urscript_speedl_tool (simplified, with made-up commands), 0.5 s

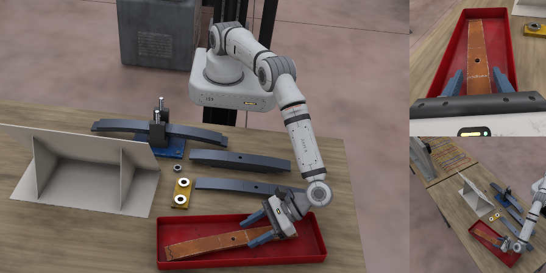R 180 1022 735, -81 55 -21, -25 0 97, 58. Base. Camera 1059, 4 67 74, 100 -6 0

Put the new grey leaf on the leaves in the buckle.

speedl(in_tool([0.010, 0.098, -0.105, -0.21, 0.11, 0.12]), a=5)
rq_move(102)
set_base([0.000, 0.000, 0.000])
